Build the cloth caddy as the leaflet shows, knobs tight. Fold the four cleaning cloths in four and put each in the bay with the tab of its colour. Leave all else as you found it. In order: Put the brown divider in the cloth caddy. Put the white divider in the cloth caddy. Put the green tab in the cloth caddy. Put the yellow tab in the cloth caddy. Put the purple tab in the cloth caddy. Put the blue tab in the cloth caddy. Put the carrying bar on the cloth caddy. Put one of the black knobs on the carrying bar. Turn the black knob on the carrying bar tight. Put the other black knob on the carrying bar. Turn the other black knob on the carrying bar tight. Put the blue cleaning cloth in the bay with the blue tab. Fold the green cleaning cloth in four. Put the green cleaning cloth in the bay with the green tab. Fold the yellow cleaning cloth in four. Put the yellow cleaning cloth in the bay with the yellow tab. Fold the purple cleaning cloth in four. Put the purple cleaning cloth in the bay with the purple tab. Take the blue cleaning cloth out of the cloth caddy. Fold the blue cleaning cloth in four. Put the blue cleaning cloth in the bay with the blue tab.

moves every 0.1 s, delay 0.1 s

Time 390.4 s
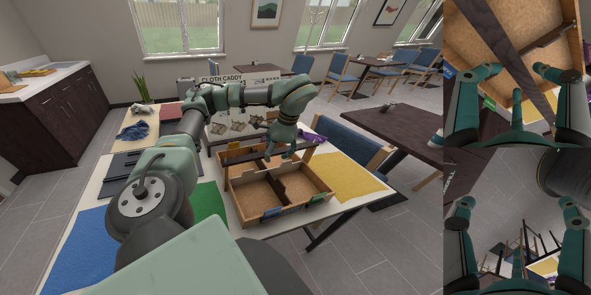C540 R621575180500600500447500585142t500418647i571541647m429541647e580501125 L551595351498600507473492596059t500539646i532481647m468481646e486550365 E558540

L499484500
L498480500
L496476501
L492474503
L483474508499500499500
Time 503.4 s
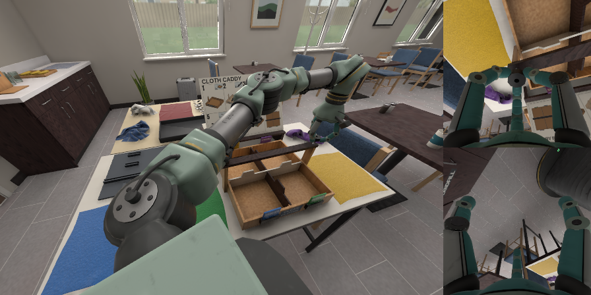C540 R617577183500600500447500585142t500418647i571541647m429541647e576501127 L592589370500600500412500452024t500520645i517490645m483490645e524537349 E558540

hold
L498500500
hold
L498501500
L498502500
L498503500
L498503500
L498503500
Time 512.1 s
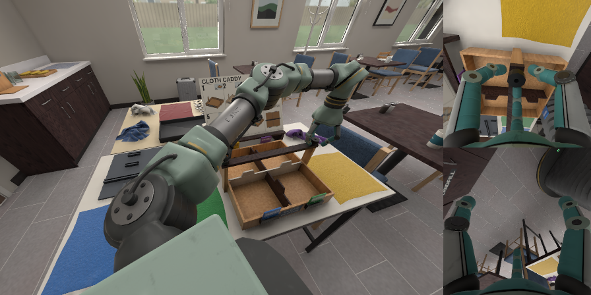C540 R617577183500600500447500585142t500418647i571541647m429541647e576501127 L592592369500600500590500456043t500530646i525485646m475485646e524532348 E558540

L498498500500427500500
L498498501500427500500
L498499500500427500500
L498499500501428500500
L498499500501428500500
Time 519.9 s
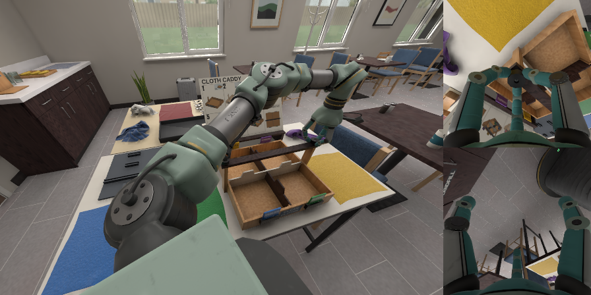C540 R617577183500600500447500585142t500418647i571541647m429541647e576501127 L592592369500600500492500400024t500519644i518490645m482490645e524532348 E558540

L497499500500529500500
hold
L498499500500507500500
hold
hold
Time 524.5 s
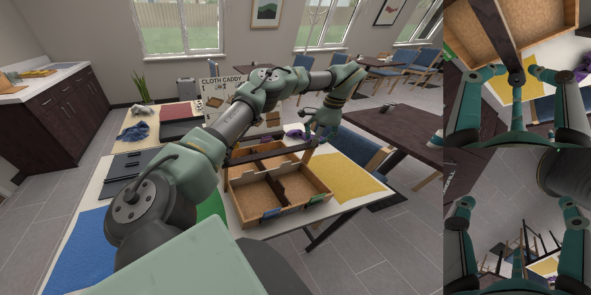C540 R617577183500600500447500585142t500418647i571541647m429541647e576501127 L592592370500600500443500582043t500530646i525485646m475485646e524535349 E558540

L498499499500427500500
L498499498500427499500
L498499499500427500500
L498499499500429500500e503508499
L498498499500438500500
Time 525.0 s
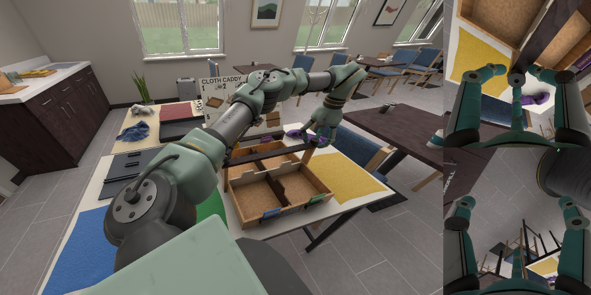C540 R617577183500600500447500585142t500418647i571541647m429541647e576501127 L591592370500600500401500512043t500530646i525485646m475485646e523537350 E558540

L499499499500450500500
L498499499500467500500
hold
hold
hold
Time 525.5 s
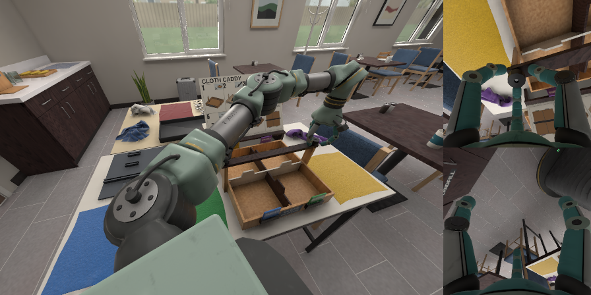C540 R617577183500600500447500585142t500418647i571541647m429541647e576501127 L592592369500600500413500450043t500530646i525485646m475485646e523538350 E558540

hold
hold
Lt500496500i497502500m503502500
Li496502500m504502500
Lt500496500i496502500m504502500
Lt500497499i495503498m504503498
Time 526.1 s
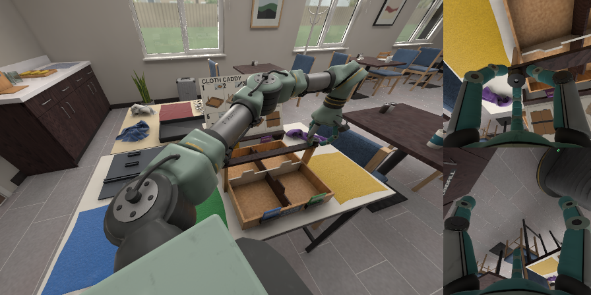C540 R617577183500600500447500585142t500418647i571541647m429541647e576501127 L591592369500600500414500450037t500526646i523487646m477487646e523538350 E558540

Lt500489496i486508494m514508494
Lt500497499i496502499m503502499
Lt500494498i490506496m510506496
Lt500486494i478512488m521512488
Lt500477487i469517477m532518477
Li469517478m531517478
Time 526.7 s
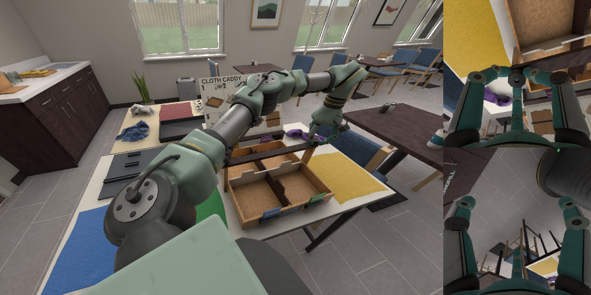C540 R617577183500600500447500585142t500418647i571541647m429541647e576501127 L591592369500600500414500450025t500520644i519490645m481489645e523538350 E558540

Lt500479488
Li470515479
Lt500480489
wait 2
L498498500500509500500
L498498500500519500500
L498498500500536500500
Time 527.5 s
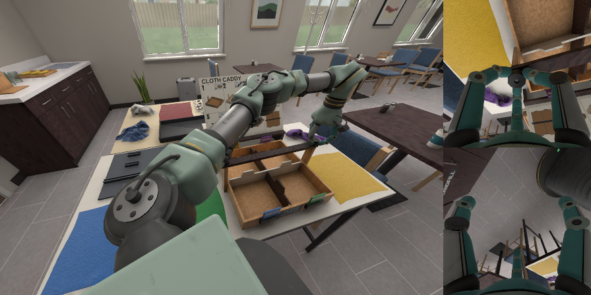C540 R617577183500600500447500585142t500418647i571541647m429541647e576501127 L591592369500600500412500453024t500518644i518491645m482490645e523538350 E558540

L498498500500548499500
L498498500500557499500i470514479
L498498501500562500500
L498498501500564500500
L498498501500564500500
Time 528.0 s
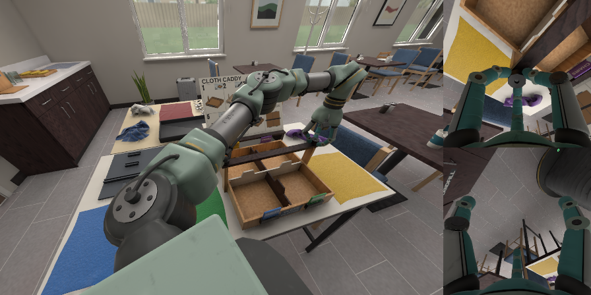C540 R617577183500600500447500585142t500418647i571541647m429541647e576501127 L592592369500600500401500514024t500518644i517490645m481490645e523537350 E558540

L498498501500564500500
L499498501500564500500
L499498501500564500500
L499498500500564500500
L499498500499564500500
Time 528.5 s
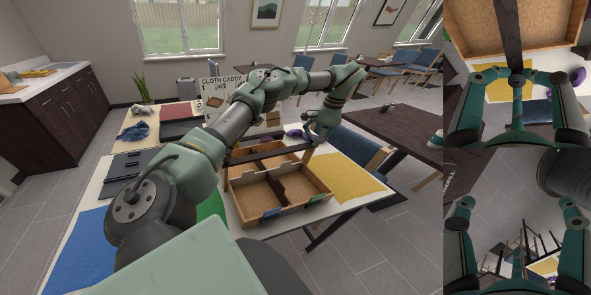C539 R618577184500600500447500585142t500418647i571541647m429541647e577502128 L592593371500600500451500587024t500518644i517490645m481490645e524536351 E558540

L500498500499565500500
L500498500499565500500
L500498499500565500500m532515478
L499498499500564499500
L499498499500564499500
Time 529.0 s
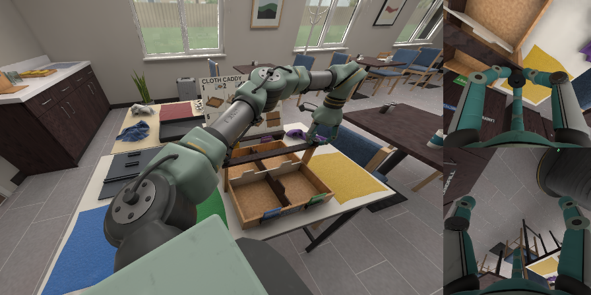C539 R618577184500600500447500585142t500418647i571541647m429541647e577502128 L592593371500600500531500595024t500518644i517490645m481490645e525535350 E558540

L499498499500564500500
L499498498500564500500
L499498498500564500500
L499498498500565500500
L499498498500565500500
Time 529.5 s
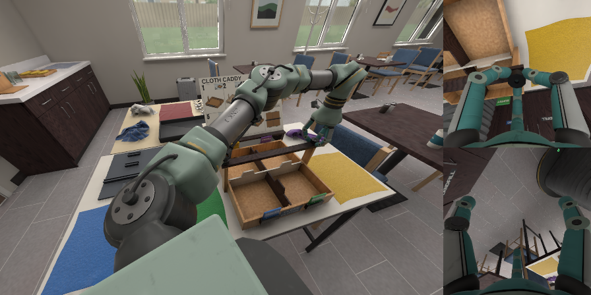C540 R617577183500600500447500585142t500418647i571541647m429541647e576501127 L592592370500600500587500549024t500518644i517490645m481490645e524533348 E558540

L499498498500565500500
L498498498500564500500
L498498498500564500500
L498498498500564500500
L498498498500564500500
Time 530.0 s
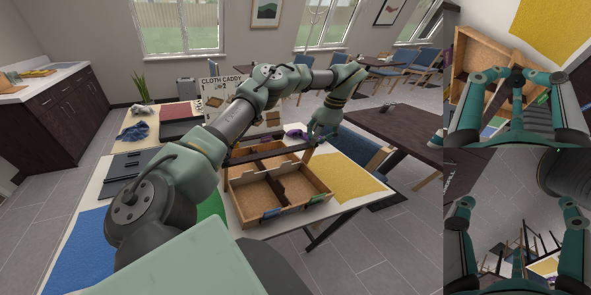C540 R617577183500600500447500585142t500418647i571541647m429541647e576501127 L592592369500600500592500460024t500518644i517490645m481490645e524532348 E558540

L497498498499564500500
L497498498499565500500m533515477
L497498498500565500500
L497498498500565500500
L497498499500564500500
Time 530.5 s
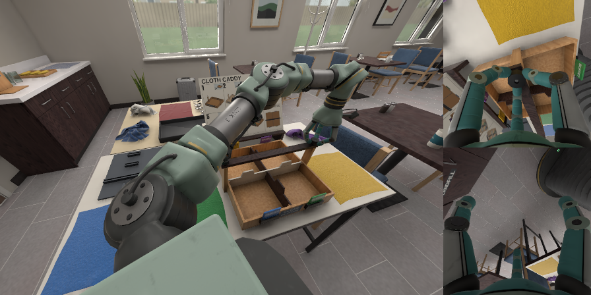C540 R617577183500600500447500585142t500418647i571541647m429541647e576501127 L592592369500600500540500408024t500518644i517490645m482489645e524532348 E558540

L497498499500562500500
L497498499500555500500
L497498499500544500500
L497498500499529500500
hold
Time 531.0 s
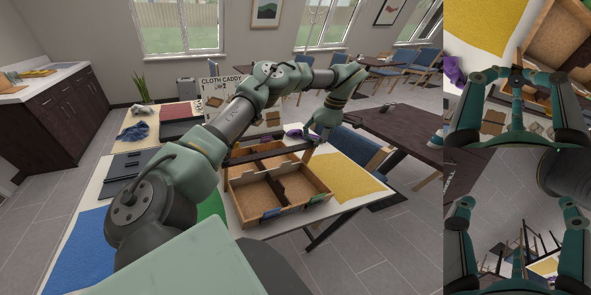C540 R617577183500600500447500585142t500418647i571541647m429541647e576501127 L592592369500600500466500406024t500518644i517490645m482489645e524531348 E558540

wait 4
Lt500485493i476511486m526512484
Lt500495498i491504496m510504496
Lt500501500i501500500m499500500
Lt500502500i501499500m498499500
Lt500503500i502499500m498498500
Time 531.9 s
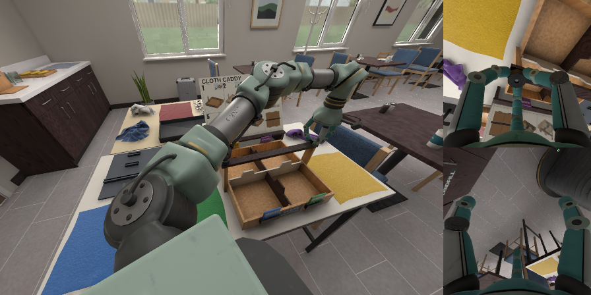C540 R617577183500600500447500585142t500418647i571541647m429541647e576501127 L592592369500600500460500408028t500521644i520489645m480489645e524531348 E558540

Lt500503500i502499500m498498500
hold
L498499499
Lt500501500i501499500m499500500
Lt500503501i503498500m498499500
Lt500505502i503498501m497499501
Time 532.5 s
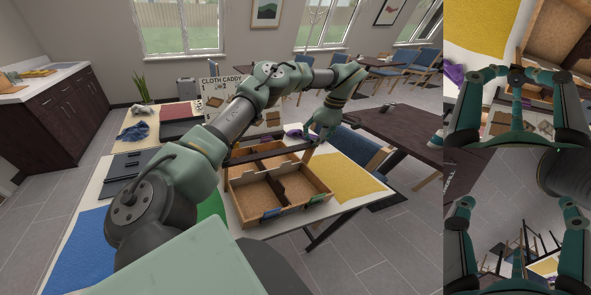C540 R617577183500600500447500585142t500418647i571541647m429541647e576501127 L592592369499600500460499408035t500524645i522487645m477487645e524531348 E558540

Lt500505502i503498501
Lm498499501
hold
Lt500501500
Li501499500
hold
L498499500500499500500
L498499500500490500500
L498499500501478500500
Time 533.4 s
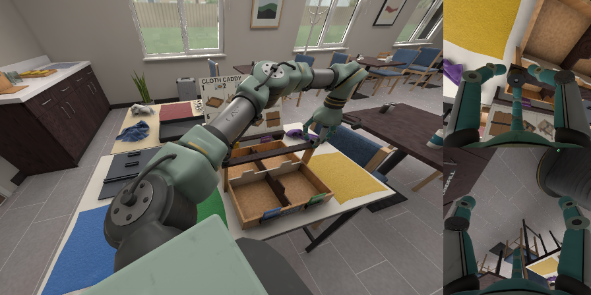C540 R617577183500600500447500585142t500418647i571541647m429541647e576501127 L592592369500600500461499408043t500530646i526485646m474486647e524531348 E558540

L499499499501460500500
L499499499501446500500
L499498500500435499500
L499499500500430499500
L498499500500428499500
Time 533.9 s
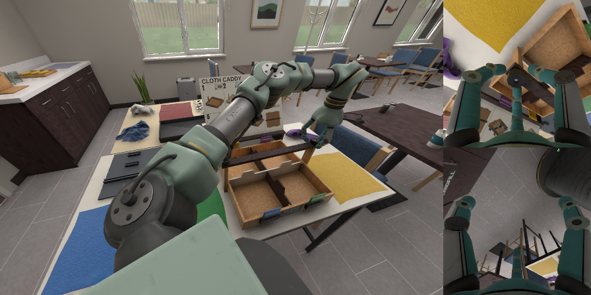C540 R617577183500600500447500585142t500418647i571541647m429541647e576501127 L592592369500600500517500401043t500530646i526485646m474486647e524532348 E558540

L498499500500428500500
L498499500500427500500
L499498500500427500500
L499499500501427500500
L498499501501427500500
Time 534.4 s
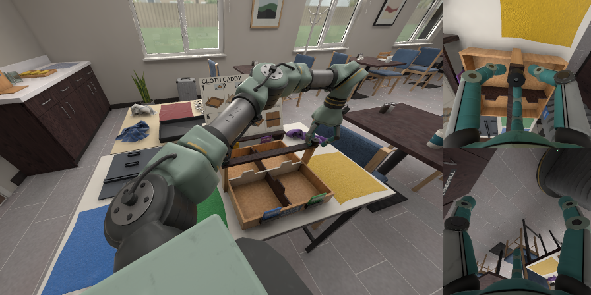C540 R617577183500600500447500585142t500418647i571541647m429541647e576501127 L592592369500600500590500455043t500530646i526485646m474486647e524532348 E558540

L498499500500427500500
L498499500500427500500
L498498500500427500500
L498499501500427500500
L498499500500427500500
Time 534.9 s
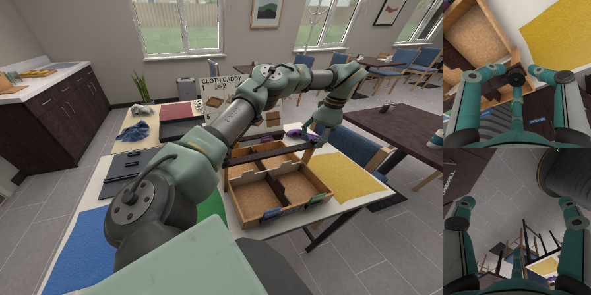C540 R617577183500600500447500585142t500418647i571541647m429541647e576501127 L592592370500600500593500538043t500530646i526485646m474486647e524533348 E558540

L497499500500427500500
L497499500500427500500
L497499500500428500500
L497499500500428500500
L497499499500427500500
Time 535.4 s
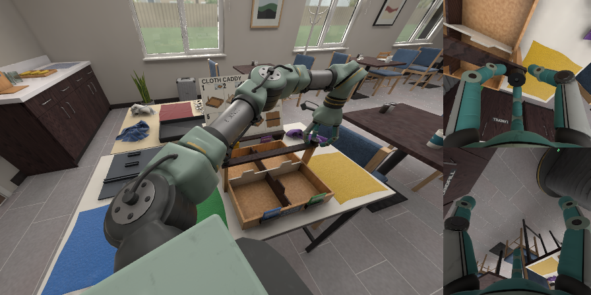C540 R617577183500600500447500585142t500418647i571541647m429541647e576501127 L592592370500600500515500599043t500530646i526485646m474486647e524534349 E558540

L497499499500427500500e503507501
L498499499500427500500
L498499499500427500500
L498499499500427500500
L498499499500427500500
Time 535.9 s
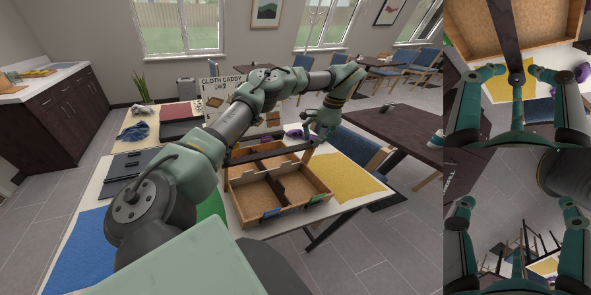C540 R617577183500600500447500585142t500418647i571541647m429541647e576501127 L592592370500600500436500576043t500530646i526485646m474486647e523536350 E558540

L498499499500427500500
L498499499500427500500
L498499499500429500500
L498499499500438500500
L498499499500450500500
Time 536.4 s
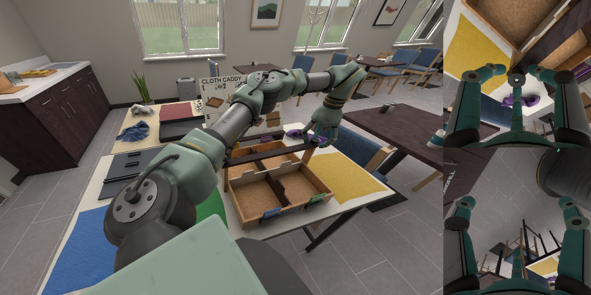C540 R617577183500600500447500585142t500418647i571541647m429541647e576501127 L592592369500600500401500484043t500530646i526485646m474486647e523537350 E558540

L498499499500467500500
hold
hold
hold
hold
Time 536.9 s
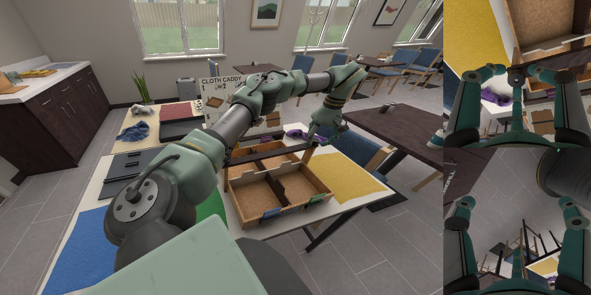C540 R617577183500600500447500585142t500418647i571541647m429541647e576501127 L591592369500600500413500450043t500530646i526485646m474486647e523538350 E558540

hold
Lt500496500i497502500m504502500
Lt500495500i496502500
Li496502500
Lt500497499i496502499m504502499
Lt500491497i488507495m512507495
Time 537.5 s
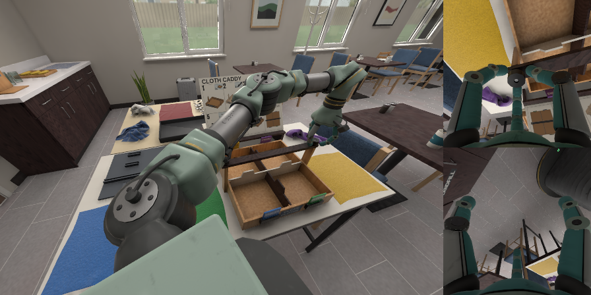C540 R617577183500600500447500585142t500418647i571541647m429541647e576501127 L591592369500600500414500450035t500525646i522487646m478487646e523538350 E558540

Lt500493500i495503500m506503500
Lt500498500i498502500m504502499
Lt500492496i485508493m515509492
Lt500482490i474515483m527515482
Lt500481489i472516481m528516480
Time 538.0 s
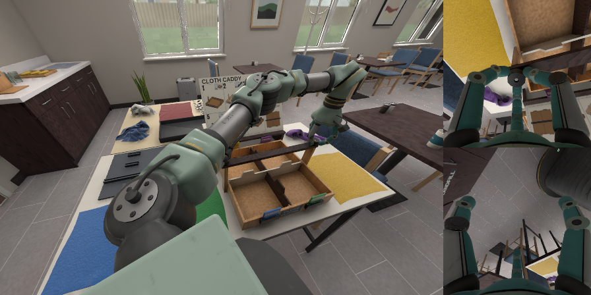C540 R617577183500600500447500585142t500418647i571541647m429541647e576501127 L592592369500600500414500450026t500519645i519489646m481489646e523538350 E558540

Lt500480488i471517479m530517478
L498498499t500479488
Lt500479488i470518479m530518478
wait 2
L498498499500507500500
L498498499500515500500
L498498499500526500500
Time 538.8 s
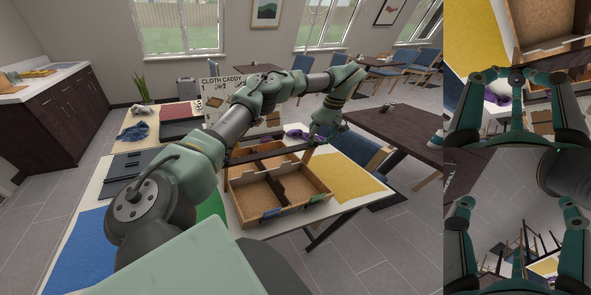C540 R617577183500600500447500585142t500418647i571541647m429541647e576501127 L591592369500600500412500452024t500518644i517489645m482489645e523538350 E558540

L498498499500536500500
L498498500500542500500
L498498500500546500500
L498498500500547500500
L498498500500548500500
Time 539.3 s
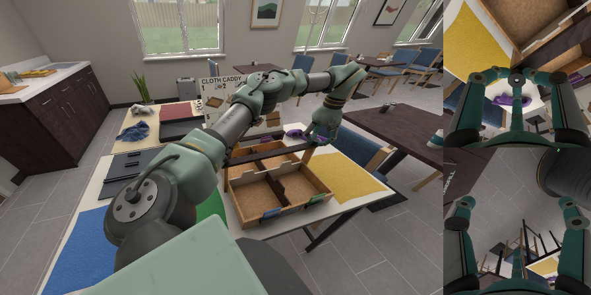C540 R617577183500600500447500585142t500418647i571541647m429541647e576501127 L591592369500600500400500497024t500519644i517489645m482490645e523537350 E558540

L498498500500548500500
L498498500500548500500
L498498500500547500500
L498498500500547500500
L498498500500547500500
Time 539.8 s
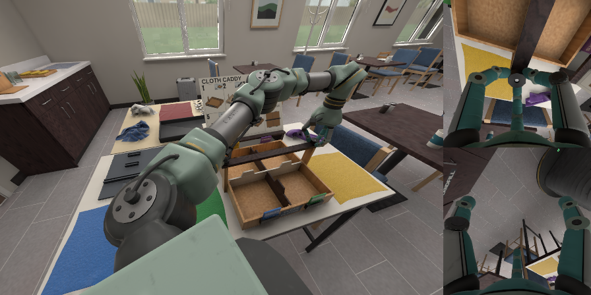C540 R617577183500600500447500585142t500418647i571541647m429541647e576501127 L592592370500600500417500556024t500519644i517489645m482490645e523536349 E558540

L498498500500548500500i472519479m531517478
L498498500500548499500
L498498500500548499500
L498498500500548500500
L498498500500548500500
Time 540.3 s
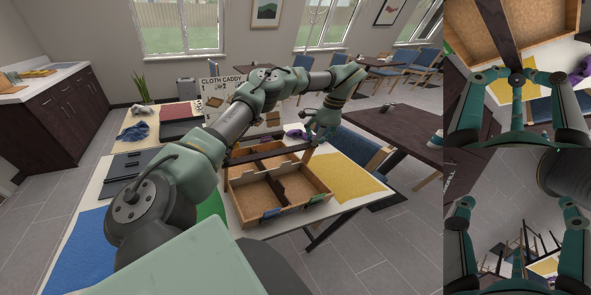C540 R617577183500600500447500585142t500418647i571541647m429541647e576501127 L592593370500600500459500591024t500519644i517489645m482490645e523535349 E558540

L499498500500548500500
L499498500500547500500
L499498500500547500500
L499498500500547500500
L499498500499548500500
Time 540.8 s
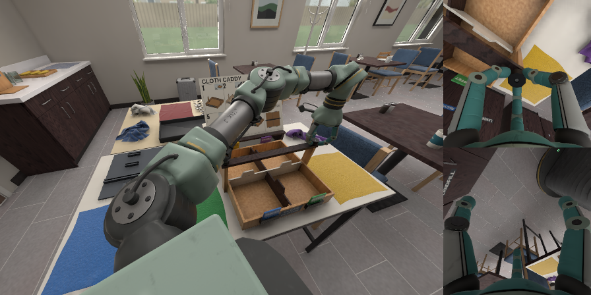C540 R617577183500600500447500585142t500418647i571541647m429541647e576501127 L592593370500600500525500597024t500519644i517489645m482490645e524534349 E558540

L499498499500547500500
L499498499500541500500
L499498499500533500500
L499498499500522500500
hold
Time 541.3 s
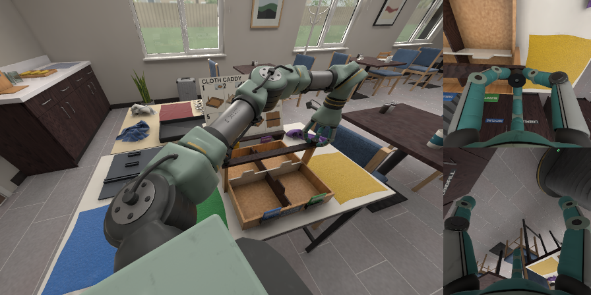C539 R618577184500600500447500585142t500418647i571541647m429541647e577502128 L592593371500600500571500571024t500519644i516488645m481491645e525534350 E558540

Li473521479m532515478
hold
Li474522479m533514478
L499498499
L499498499500501500500
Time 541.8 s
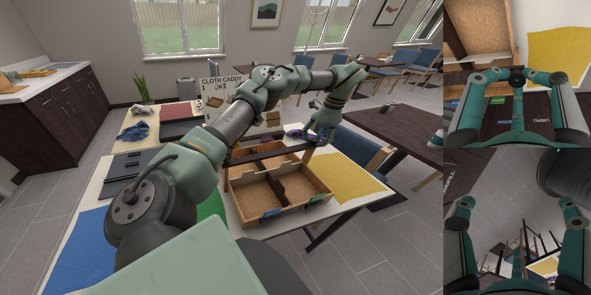C539 R618577184500600500447500585142t500418647i571541647m429541647e577502128 L592593371500600500576500565024t500519644i516488645m481491645e525534349 E558540

L499498499500506500500
L499498499500513500500i474523478m533513478
L499498499500524500500
L499498498499532499500
L499498498499538499500
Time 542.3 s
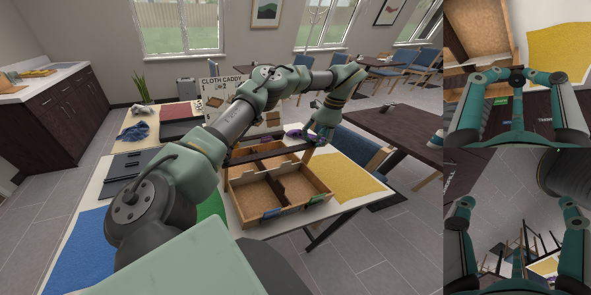C539 R618577184500600500447500585142t500418647i571541647m429541647e577502128 L592593371500600500584500554024t500519644i516488645m481491645e525534349 E558540

L499498498499541500500
L499499498500543500500m535511478
L499499497500542500500i476523479m536510477
L499498496500537500500
L499498496500530500500t499479488i478521481m538507477
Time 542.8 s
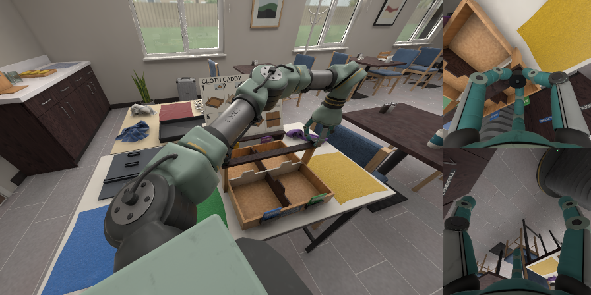C540 R619576186500600500447500585142t500418647i571541647m429541647e579501129 L593592373500600500600500507023t500518644i514490644m478494645e525532350 E558540

L498498496500521500500
Lt499479488i480522482m540504477
hold
Lt499479488i481523481m542503476
hold
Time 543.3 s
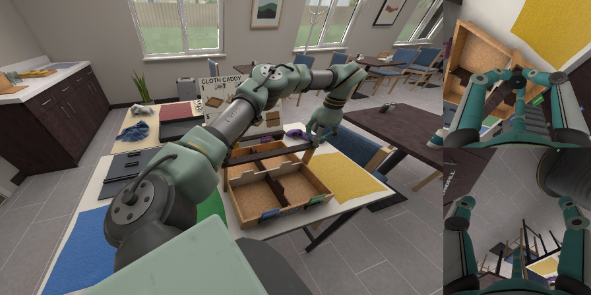C540 R617577183500600500447500585142t500418647i571541647m429541647e576501127 L592593370500600500599500485023t500518644i513490644m476495645e524533348 E558540

Lt499480488i481524481m543502476
Lt499484492i483516487m535504482
Lt500495497i495507496m511503496
Lt500501500i501500500m499500500
L498498499t500502500i502499500m499499500
Lt500503500i503498500m499497500
